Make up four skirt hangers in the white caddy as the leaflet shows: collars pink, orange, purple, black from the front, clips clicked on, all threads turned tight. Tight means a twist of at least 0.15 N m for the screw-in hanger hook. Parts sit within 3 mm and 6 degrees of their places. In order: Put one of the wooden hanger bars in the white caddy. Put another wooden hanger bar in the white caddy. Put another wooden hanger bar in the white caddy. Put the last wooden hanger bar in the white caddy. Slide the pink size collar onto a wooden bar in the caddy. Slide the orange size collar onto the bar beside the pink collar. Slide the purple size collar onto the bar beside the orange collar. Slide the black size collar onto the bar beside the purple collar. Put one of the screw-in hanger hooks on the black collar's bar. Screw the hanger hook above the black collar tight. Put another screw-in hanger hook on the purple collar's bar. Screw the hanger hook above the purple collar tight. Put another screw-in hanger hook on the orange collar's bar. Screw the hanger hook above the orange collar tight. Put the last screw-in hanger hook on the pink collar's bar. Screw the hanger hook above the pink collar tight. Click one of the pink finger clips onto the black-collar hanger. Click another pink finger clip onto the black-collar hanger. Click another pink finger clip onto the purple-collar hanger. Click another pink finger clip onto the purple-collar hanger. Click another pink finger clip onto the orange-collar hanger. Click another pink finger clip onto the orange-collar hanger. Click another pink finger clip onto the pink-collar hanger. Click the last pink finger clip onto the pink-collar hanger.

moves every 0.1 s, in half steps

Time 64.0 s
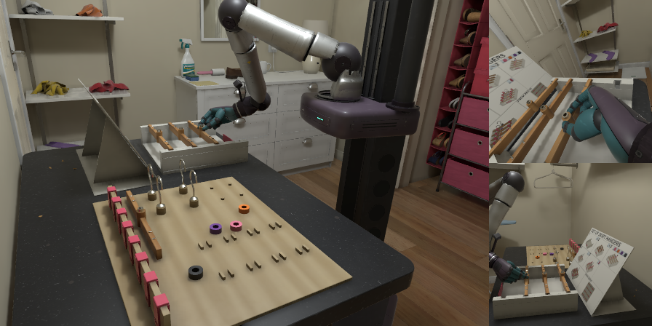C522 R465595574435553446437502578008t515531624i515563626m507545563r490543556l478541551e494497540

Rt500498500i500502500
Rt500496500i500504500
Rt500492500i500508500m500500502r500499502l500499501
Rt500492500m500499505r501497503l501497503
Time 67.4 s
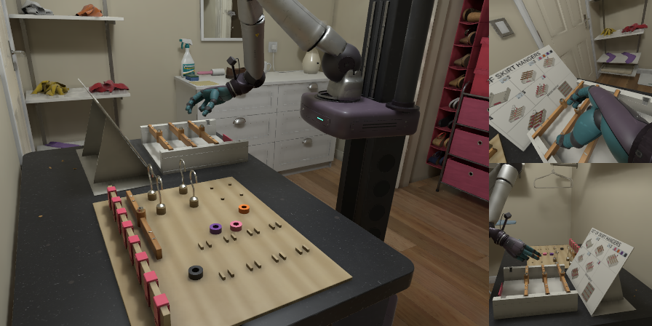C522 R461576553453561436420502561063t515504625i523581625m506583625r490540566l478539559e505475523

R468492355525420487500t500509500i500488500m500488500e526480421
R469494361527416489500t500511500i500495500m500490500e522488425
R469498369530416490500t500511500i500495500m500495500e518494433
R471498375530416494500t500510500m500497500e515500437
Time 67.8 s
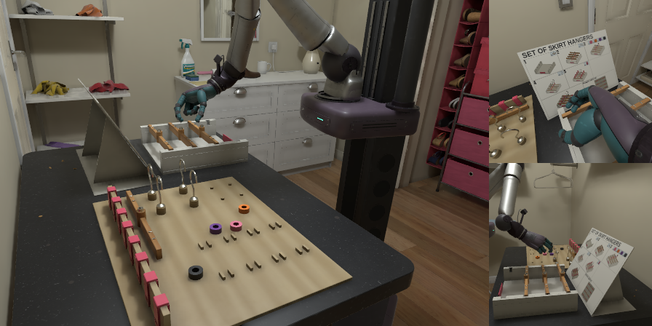C522 R457576529490574433401501517041t515516625i524573626m506572625r490540566l478539559e509473510

R473500377530416498500t500503499i500496499m500497499e511508439
R474502379530416502500t501516497i499490498m500491497r500500498l501500498e509514439
R476502381528416506500t500504500i500498500m500498500r500501500l501500500e509518441
R476504381529416510500t501515497i500494499m500495499r500500498l500500499e507522442
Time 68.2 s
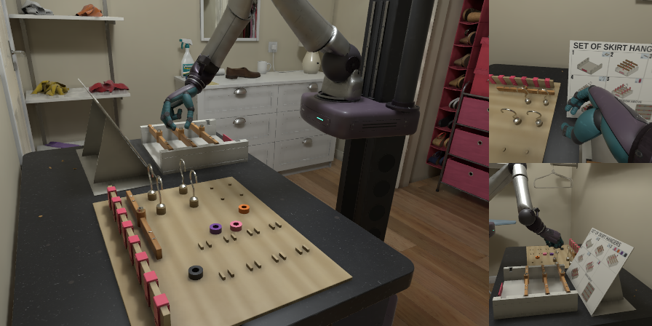C522 R454577509518584450405501468025t515526624i523566625m506567624r490541565l479539559e511474499

R478506381527416515500t500496501i501505501m500505502r500500501l500500501e507524444
R480506381525416517500e507526446
R482508381523416521500m500505501e505530448
R481508379519416523500e505532448
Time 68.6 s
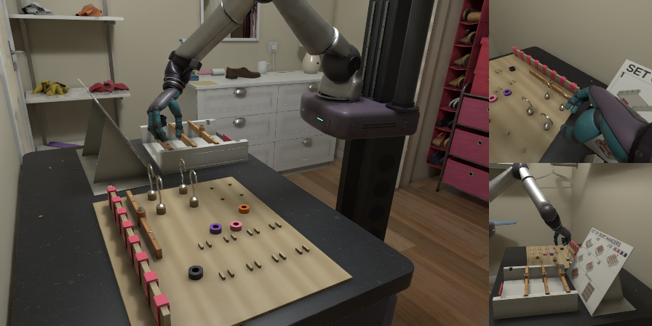C522 R450578490528593475432501427032t515524624i524570625m506571625r490540566l479539559e512478490

R481510377517416525500e503536450
R483512375513416527500e501540452
R483516373510416530500e500544454
R483520367506416530500e496550458
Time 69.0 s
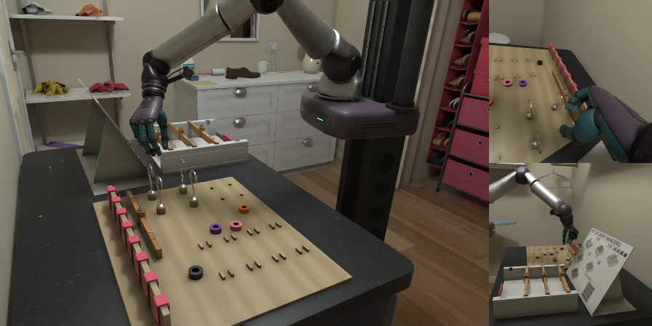C522 R447581469520598496475501403033t515523624i524570625m506571625r490540566l479539559e513485482

R483528361502418530500e492562458
R482536357499422528500e486574461
R483550367497430526500e480584467
R484562385495444522500e475588477
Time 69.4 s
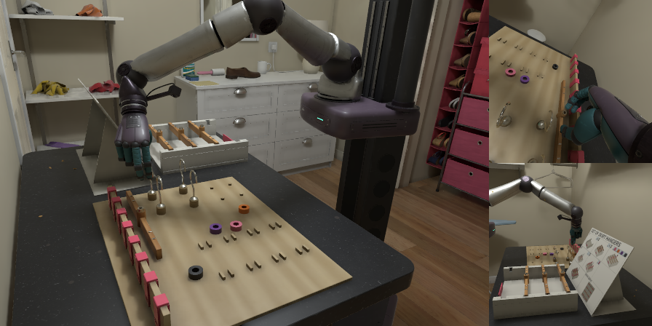C522 R443588446505600502520501402033t515523624i524570625m506571625r490540566l479539559e511496475

R490568420495464514500e477580485
R496564454
R499544480
hold
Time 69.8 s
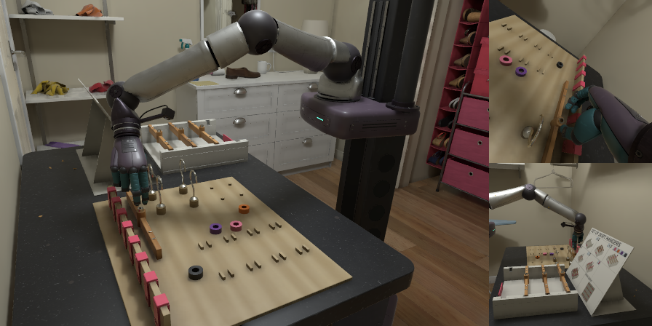C522 R442598437500600500531500405033t515523624i524570625m506571625r490540566l479539559e508507473

hold
hold
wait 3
R500498506
hold
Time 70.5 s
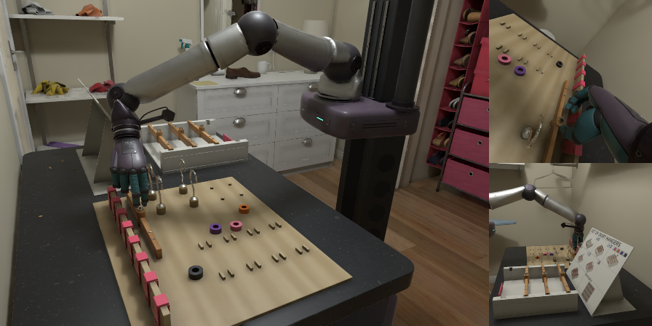C522 R442598437500600500531500405033t515523624i524570625m506571625r490540566l479539559e508508473

hold
hold
R502498502
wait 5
R502518504500498500500
R500538504
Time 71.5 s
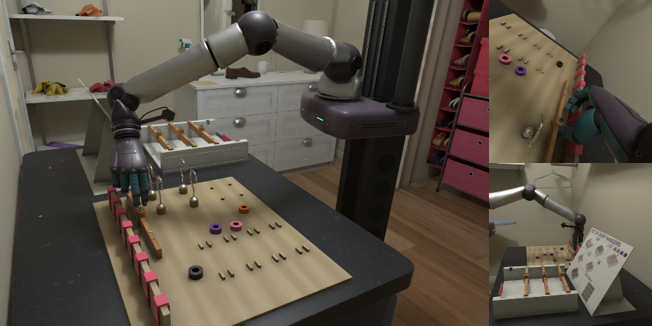C522 R442599437500600500531500405033t515523624i524570625m506571625r490540566l479539559e508508473

R500552504
R500548502
R502532502
hold
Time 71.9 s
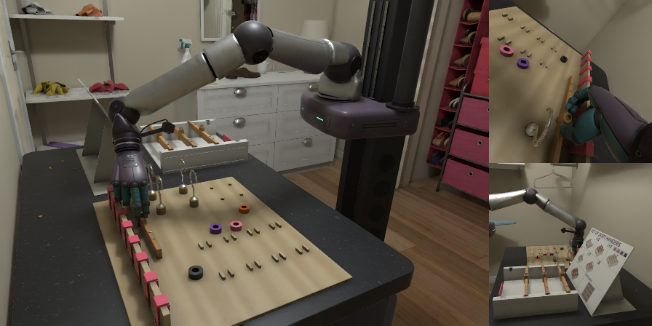C522 R442607438500600500532500405033t515523624i524570625m506571625r490540566l479539559e506513474

hold
hold
Rt500505500i500495500m500495500
hold
Ri500495500m500495500
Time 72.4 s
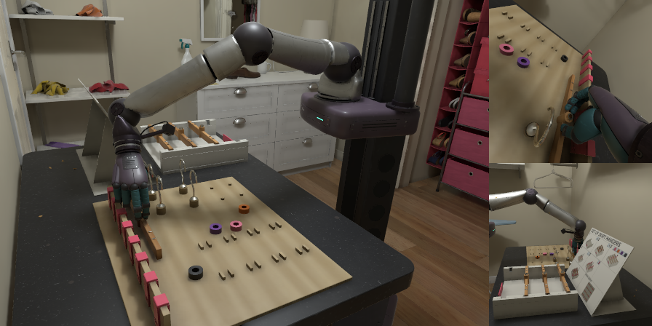C522 R442608437500600500532500405026t515526624i524567625m506567625r490540566l479539559e506514474

Rt500504500i500495500m500495500
Ri500495500m500495500
Rt500503500i500495500m500495500
Rt499504500i500495500m500495500
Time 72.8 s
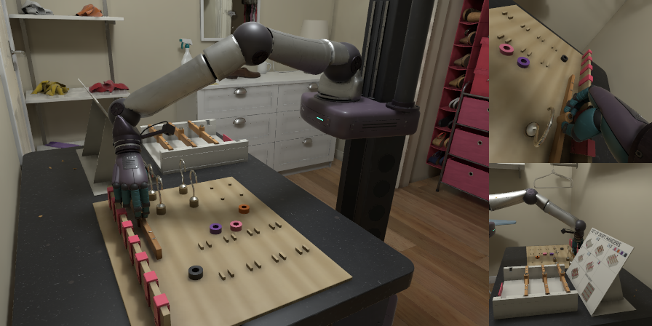C522 R442608437500600500532500405017t516530624i524561626m507562626r490540566l479539559e506514474

Rt499499500i500494500m500500499
Rt500503499i499498499m500498499
Rt501510497i499497498m499495498r500500498l500500499
Rt502514496i499496498m499494498r500500497l500500497
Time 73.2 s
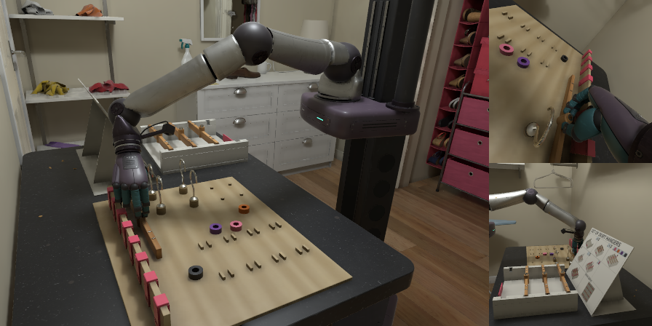C522 R442608437500600500532500405015t515530624i524559625m506561625r490540565l479539559e506514474

Rt501511497i499496499m500495498l501500497
Rt501511497i499495499m500494498r500500497
Ri499495498r500500497l501501498
Rl500500498
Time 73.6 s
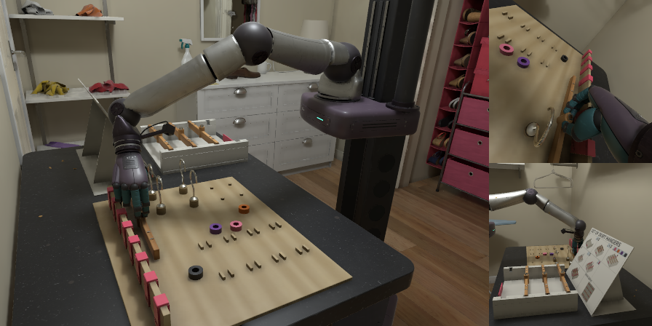C522 R442608437500600500532500405014t515531624i524558625m506560625r490540561l479540555e506514474

Rr500500497l500500498
Rl500500498
hold
Ri499496499r500501498l500501498
Rr500499502
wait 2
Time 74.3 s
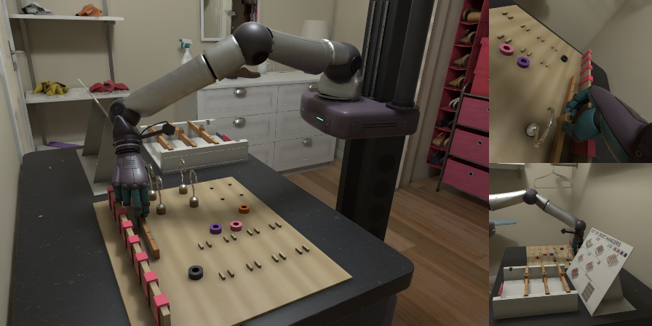C522 R442608437500600500532500405014t515531624i524559625m506560625r490539560l479541552e506514474

Rr500499502
Rr500498501
Rr500498501
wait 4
R500482502
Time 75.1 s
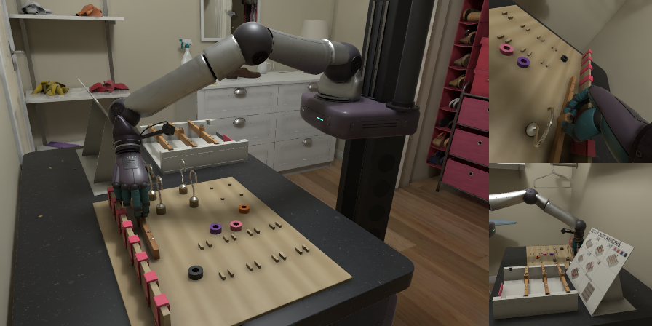C522 R442608437500600500532500405014t515531624i524559625m506560625r491537562l479541552e506514474

R502462504
R502424508e514456497
R505392514e522436497
R508366530e528416502
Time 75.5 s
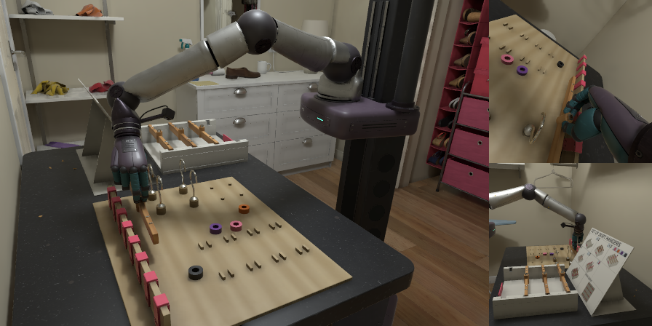C522 R442595439500600500532500405014t516531624i524559625m506560625r491537562l479541552e508507473

R515358549e531404512
R522366577e533400520
R529382601e532404528
R537408624e528414535
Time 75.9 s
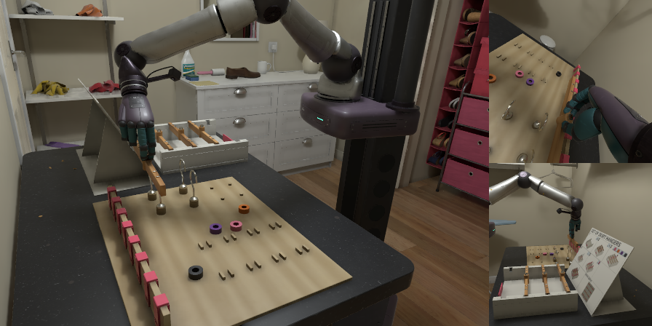C522 R445573451500600500532500405014t516531624i524559625m506560625r491537562l479541552e514490476

R539430638e524426539
R544454650e516438541
R544470654e508450544
R546484658500498500500e500462546
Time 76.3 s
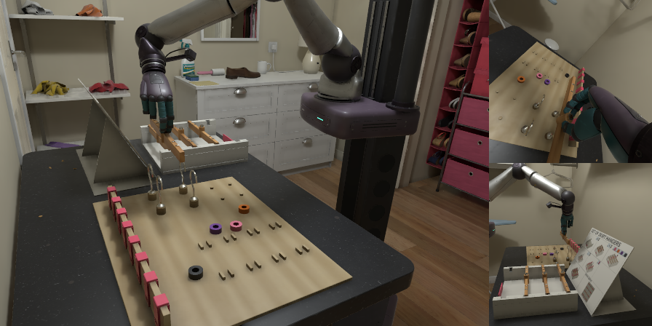C522 R452565476500600500532500405014t516531624i524559625m506560625r491537562l479541552e518478483

R547494660e493472548
R547502660e487480549
R547508660e479488551
R545514660e473496554
